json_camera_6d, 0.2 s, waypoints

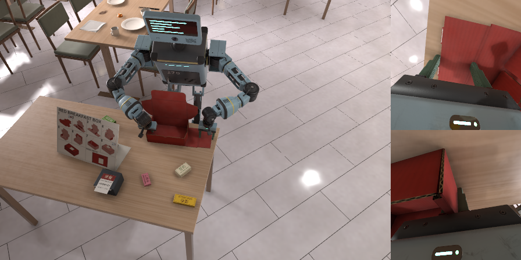R -294 3 1839, 6 33 94, -99 -11 10, 9. L 72 44 1810, -5 66 75, -99 -15 7, 72. Base. Camera 1410, 0 -66 -76
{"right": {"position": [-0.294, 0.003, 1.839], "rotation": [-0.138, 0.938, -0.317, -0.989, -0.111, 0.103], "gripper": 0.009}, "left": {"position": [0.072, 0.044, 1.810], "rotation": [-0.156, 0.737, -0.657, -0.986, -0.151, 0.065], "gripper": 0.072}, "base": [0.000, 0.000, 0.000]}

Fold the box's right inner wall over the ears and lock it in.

{"right": {"position": [-0.295, 0.004, 1.841], "rotation": [-0.138, 0.942, -0.305, -0.989, -0.112, 0.100], "gripper": 0.000}, "left": {"position": [0.068, 0.042, 1.810], "rotation": [-0.157, 0.740, -0.654, -0.985, -0.164, 0.050], "gripper": 0.070}, "base": [0.000, 0.000, 0.000]}
